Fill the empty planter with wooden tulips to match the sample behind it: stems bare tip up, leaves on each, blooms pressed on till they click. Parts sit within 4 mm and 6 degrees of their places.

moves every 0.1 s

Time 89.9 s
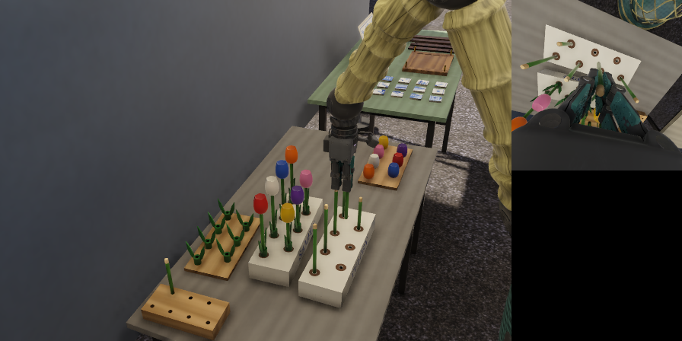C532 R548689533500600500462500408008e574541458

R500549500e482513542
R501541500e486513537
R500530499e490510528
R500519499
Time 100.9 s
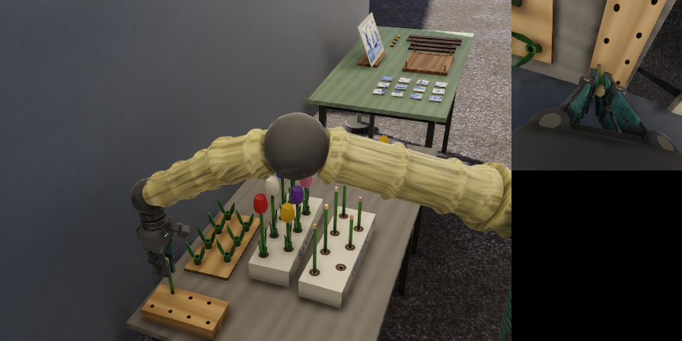C532 R428727502500600500462500408008e513607444

hold
R500492499e501499495
R500483499
R501473499
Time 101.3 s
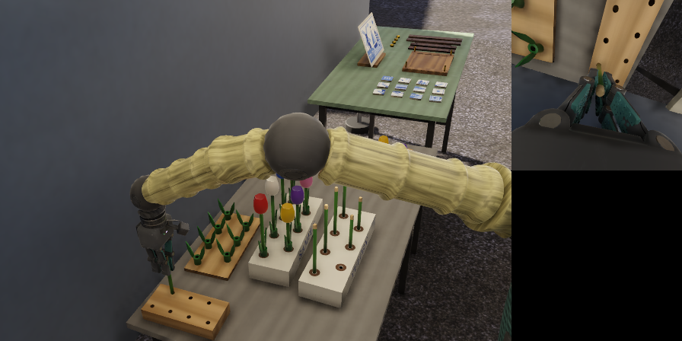C532 R428724502500600500462500408008e514606443

R504466500
R514462501
R525462502
R536463503e522463487
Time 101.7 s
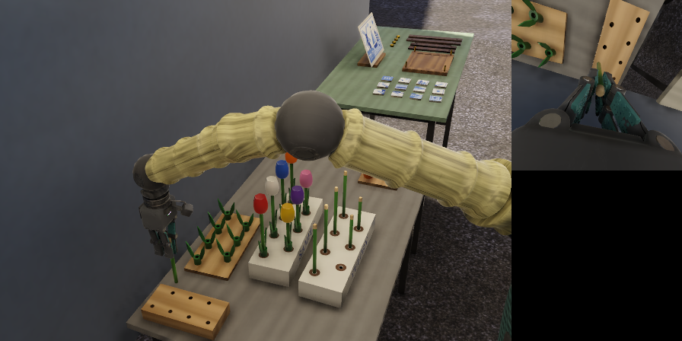C532 R433708503499600500462500408008e520594441

R543466504e524463486
R547470504e527463488
R549473505e528464490
R550474505e528466491
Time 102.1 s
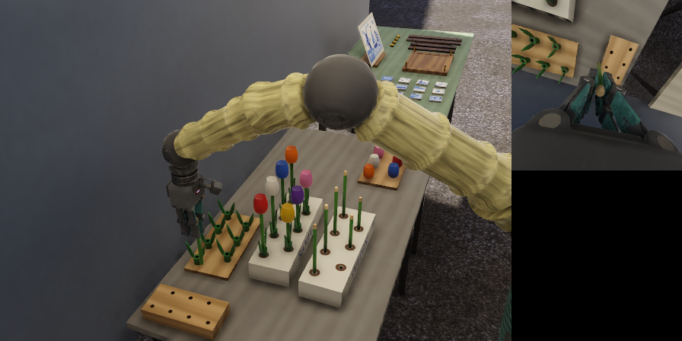C532 R453695505499600500462500408008e531577435

R550475505e529468492
R552477504e530470492
R552478505e531471492
R552479505e531473493
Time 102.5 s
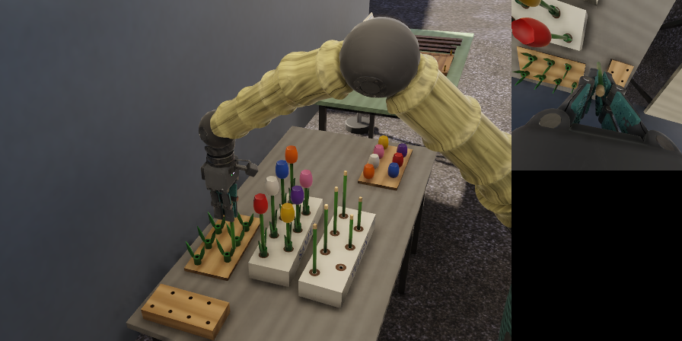C532 R475685507499600500462500408008e545563432

R552480505e531474493
R552480505e532475493
R553480505e532477494
R553480505e533478493
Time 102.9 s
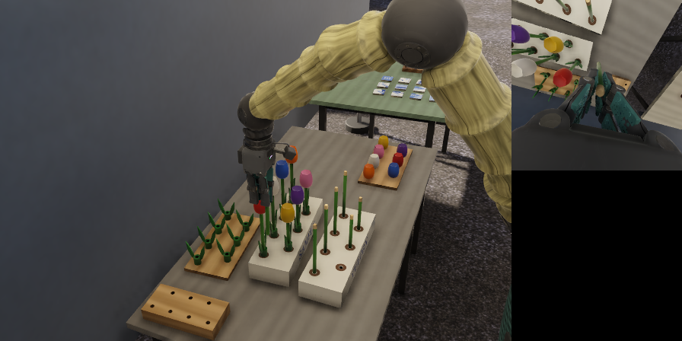C532 R498676509499600500462500408008e559552429

R553480505e533480493
R552481505
R550483505
R545488505
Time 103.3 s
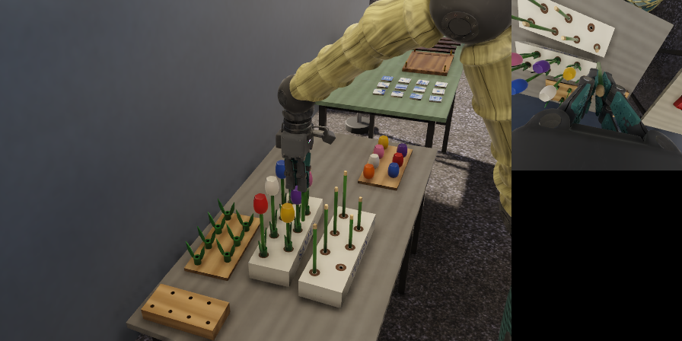C532 R520668511499600500462500408008e575543427

R540494504e521491496
R533503503e513495498
R526511502e506496504
R519522502e497499511
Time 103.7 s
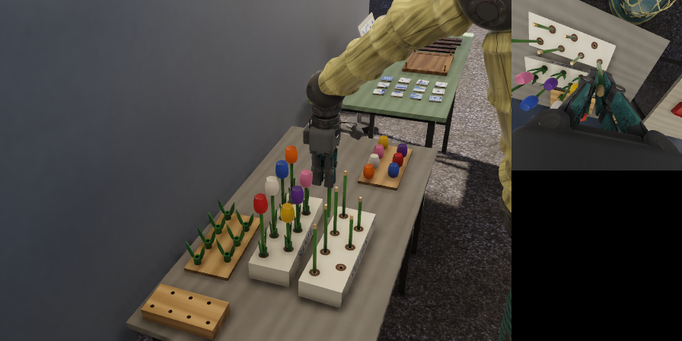C532 R535669512499600500462500408008e582540428

R512533502e488502518
R505545501e479505526
R501552500e473508533
R500555500
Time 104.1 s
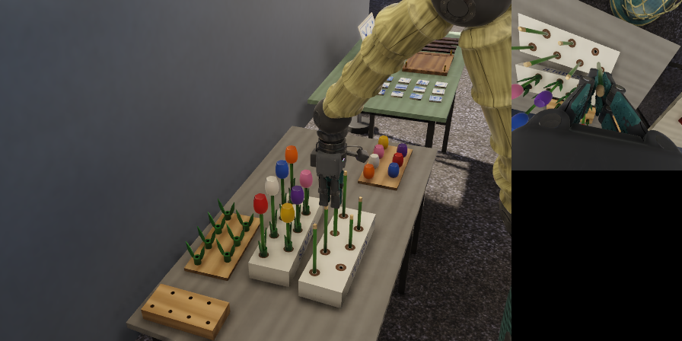C532 R538687513500600500462500408008e573542439

R500552499
R501543499
R501533500
R500522500
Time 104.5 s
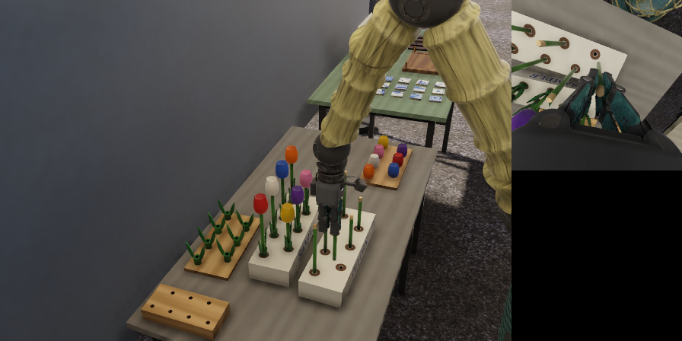C532 R538707513500600500462500408008e564547456

R500514499
R500506499
R501501499e497502498
Re498501495
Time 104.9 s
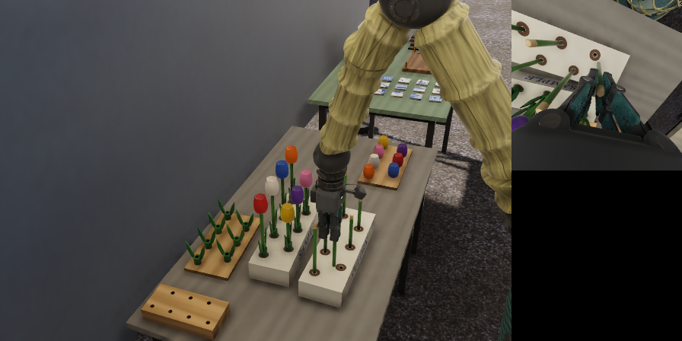C532 R538711513500600500462500408008e562548459

hold
hold
hold
hold
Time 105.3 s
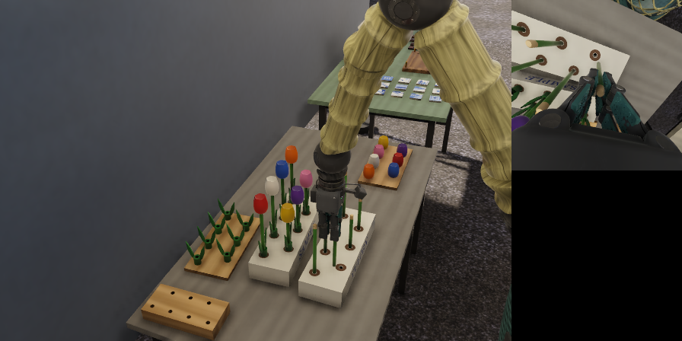C532 R538711513500600500462500408008e562548459

hold
R501500500
R503501501
R505501502
R506501502
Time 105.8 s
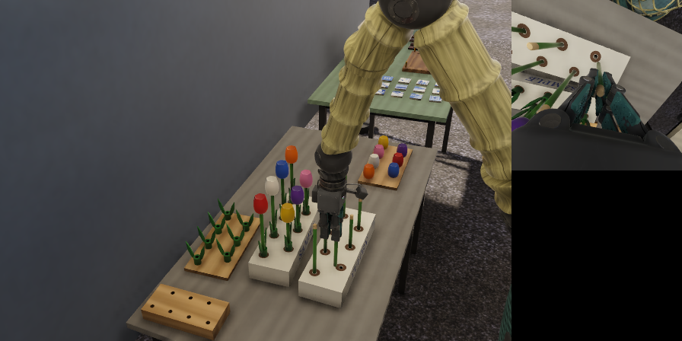C532 R539711513500600500462500408008e562548460

R505501502
R505501502
R505501502
R505501501
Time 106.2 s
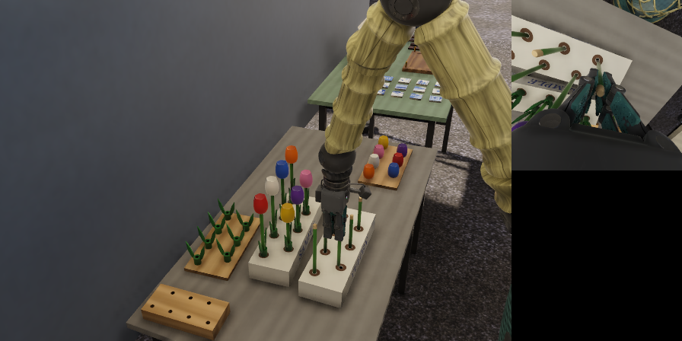C532 R541712514500600500462500408008e563548462

R505501501
R503503501
R502505500
R501506500
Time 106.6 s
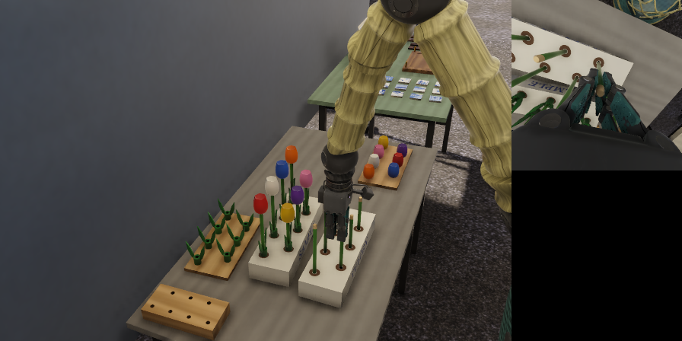C532 R543713515500600500462500408008e563548465

R500505500
R500505500
R500505500
R500505500
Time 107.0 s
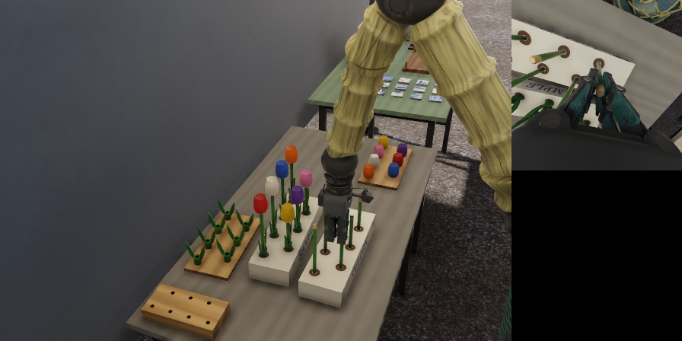C532 R543716515500600500462500408008e562549468

R500505500
R501505499
R501506499
R500506500
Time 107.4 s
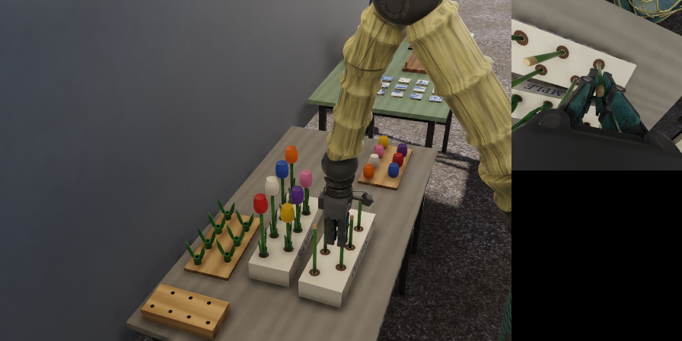C532 R543718515500600500462500408008e561550471

R500505500
R500505500
R500505499
R500505499
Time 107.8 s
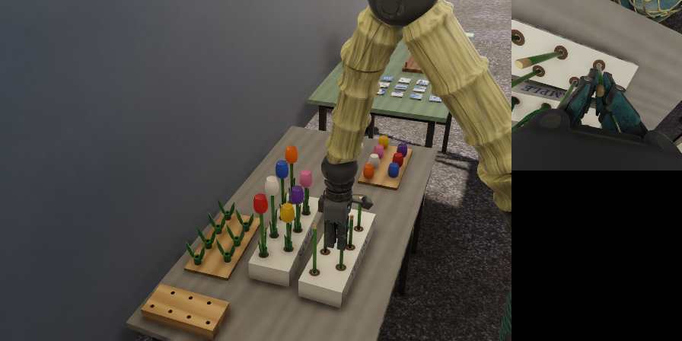C532 R543720515500600500462500408008e560551474

R500505500
R500505500
R500504500
hold
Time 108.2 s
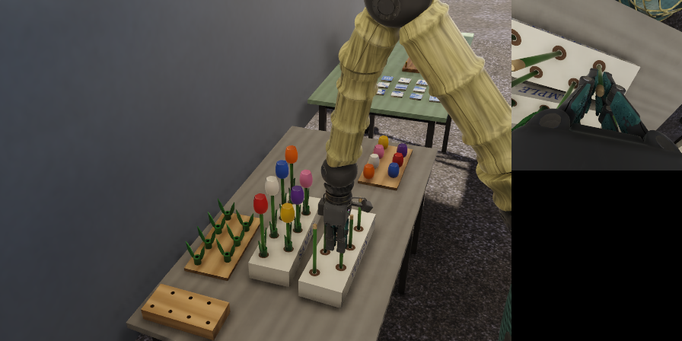C532 R543723515500600500462500408008e559552476

hold
hold
R500500499500500500516
hold
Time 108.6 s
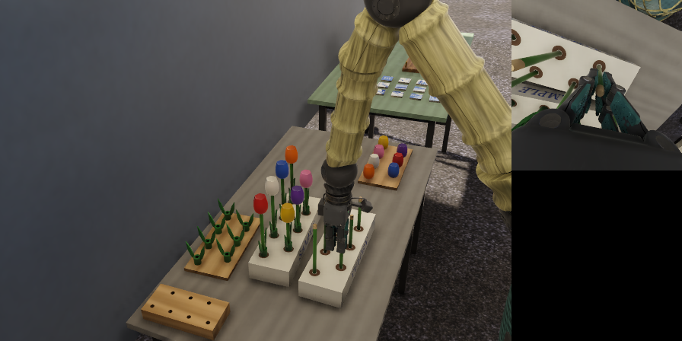C532 R543723515500600500462500408010e559552476

hold
R501499500
hold
hold
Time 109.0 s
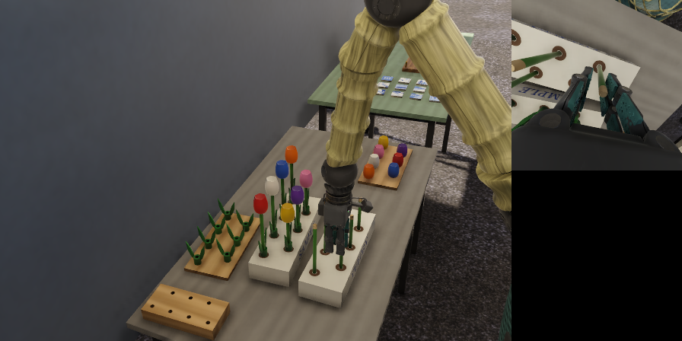C532 R543723515500600500462500408024e559552476

hold
hold
hold
R500492500
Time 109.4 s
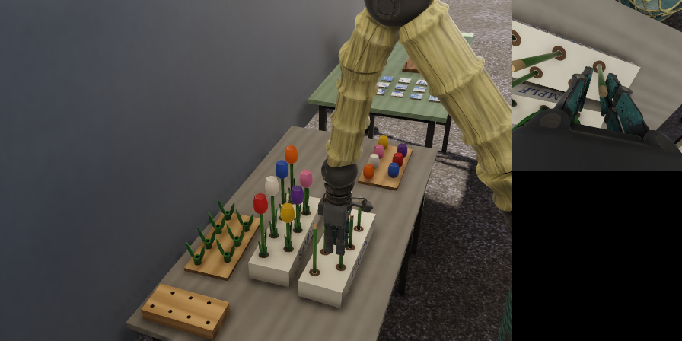C532 R543723515500600500462500408025e559552476

R500483500
R500473499
R500466499e512486458
R498457500e515486449
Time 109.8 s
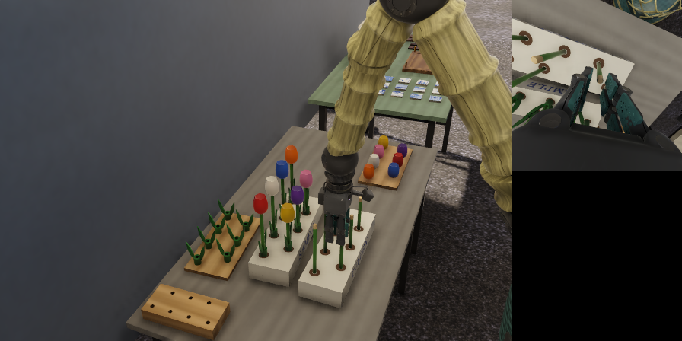C532 R543712515500600500462500408025e564547464

R493450500e519486447
R484450503
R474454506
R463464509500499499500
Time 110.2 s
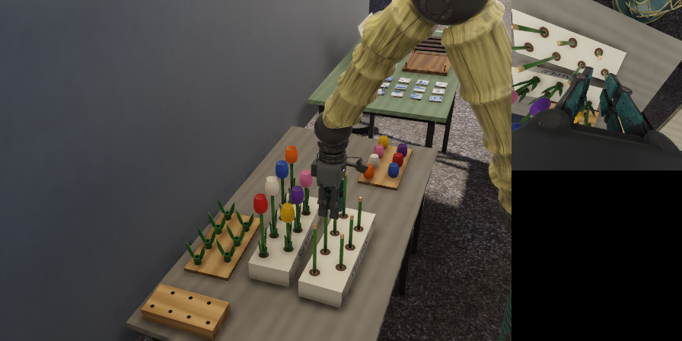C532 R537691516500600500462500408025e570543444

R455473510e487509484
R450481511e479513493
R447487512500500500494e476514501
R447493512e474516507
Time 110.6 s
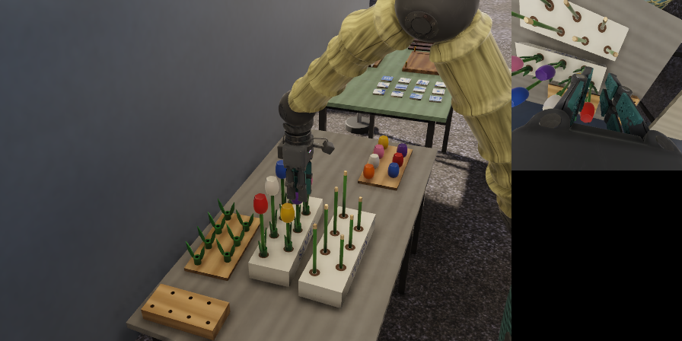C532 R516681521501600500462500407023e563548440

R447498512e473518509
R446501512500499501500e472520512
R446503512e472521514
R447505512e472522515
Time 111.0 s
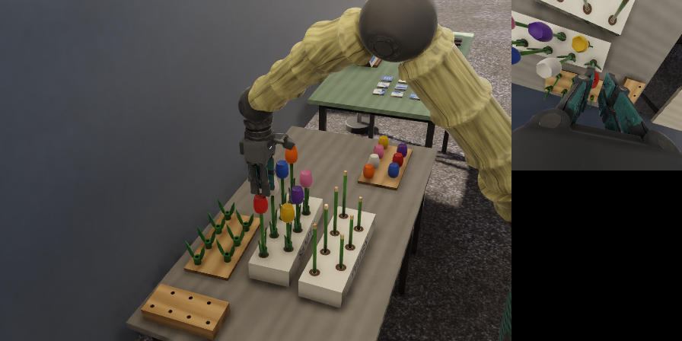C532 R493681526501600500463500407018e550557445

R447507513e471524516
R447510513e471527517
R448514512e471529518
R449518512e472531519
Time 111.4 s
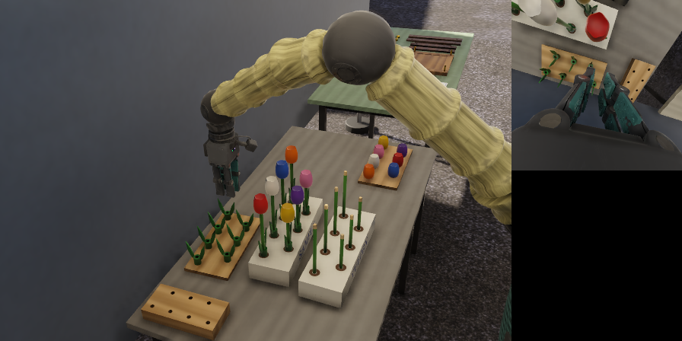C532 R470685532501600500463500407019e537569452

R451521511e472533519
R454526510500499501500e473536519
R458531510e475537519
R464537509e477538519
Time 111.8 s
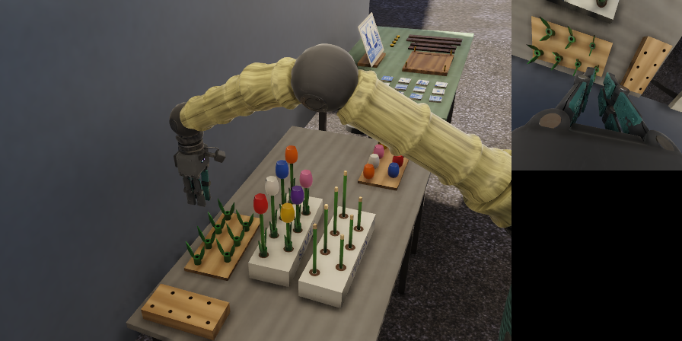C532 R450696536501600500464500407019e525585460

R470541508e479537517
R477546506e481536515
R484548504e484534512
R492543502
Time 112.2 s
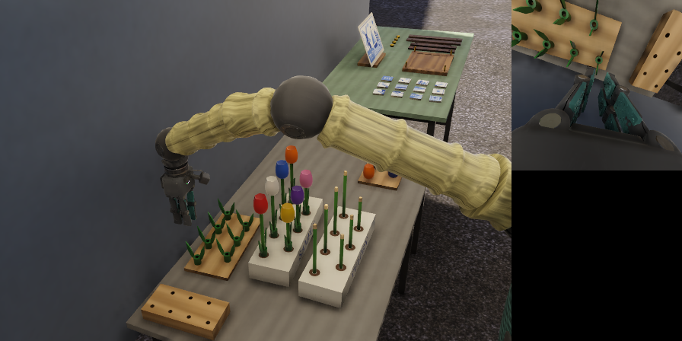C532 R439715539501600500464500407019e516601466

R497534501
R500523500
R501514500
R501506500
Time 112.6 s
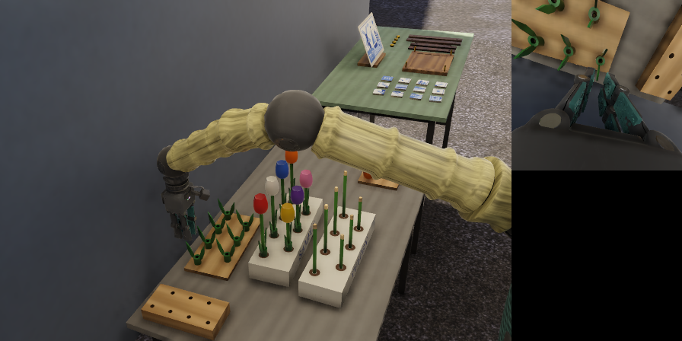C532 R438726539501600500464500407018e514607469

hold
hold
hold
hold
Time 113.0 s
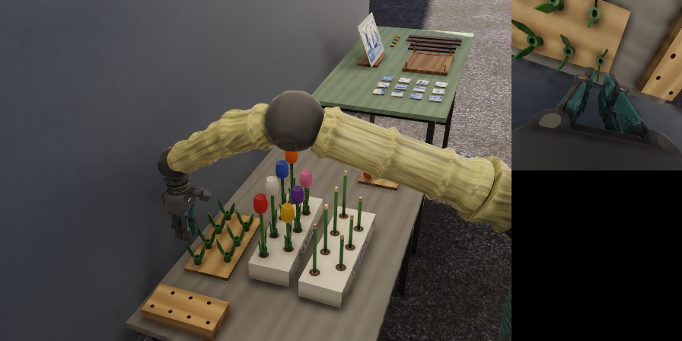C532 R438726539500600500464500407018e514607469

R497505500500499500500
R494510501
R494515501
R495517501
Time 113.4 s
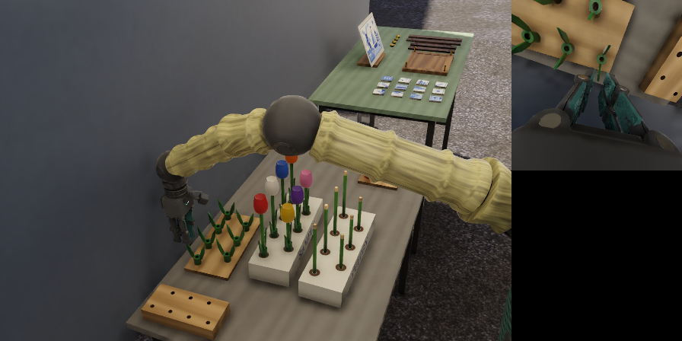C532 R437730540501600500465500406019e513611470

R497513500501499501500
R500509499
R501503499500500500500
Re499503498
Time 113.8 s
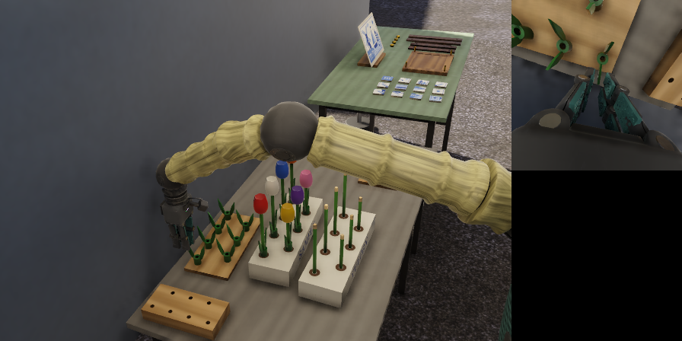C532 R436735540500600500465500406018e512614471

R500499500
R500500499
hold
R500499499500500500481
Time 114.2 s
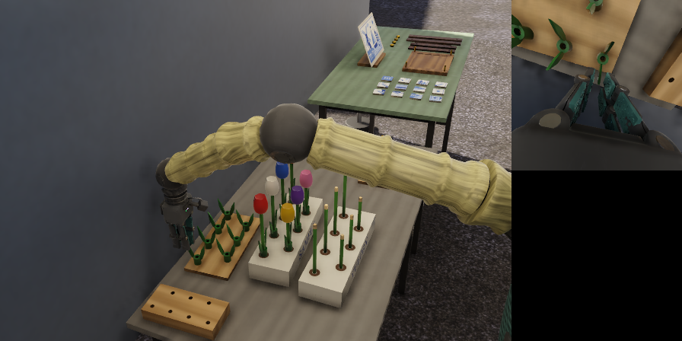C532 R435735540500600500465500406019e511615471

hold
hold
hold
hold
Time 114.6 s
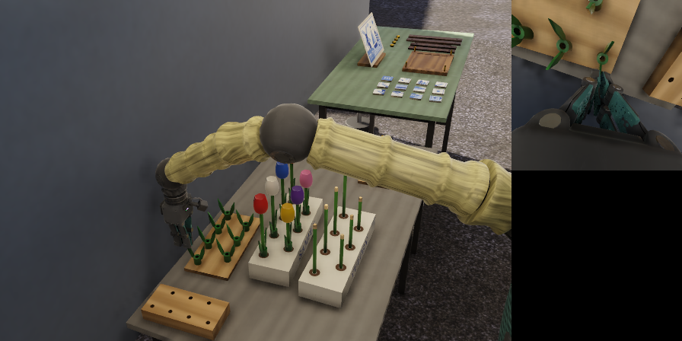C532 R435735540500600500465500406003e511615471

hold
Re502496506
R501500500e506490516
Re509487523
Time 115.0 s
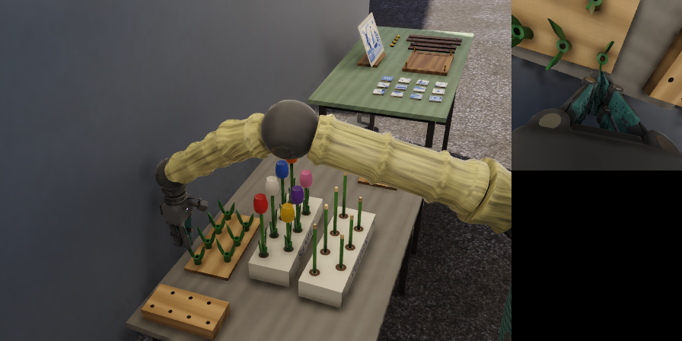C532 R435735540501600500465501406003e512613474

Re510488525
R500500499e510489526
Re510491526
Re511492526
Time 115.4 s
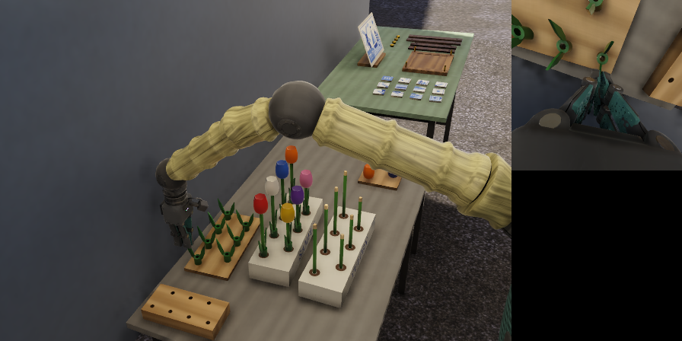C532 R435735540501600500465501406003e517608484

Re511493526
R500497500e510493523
R500491499e508492513
R500482499500501500500e506489502
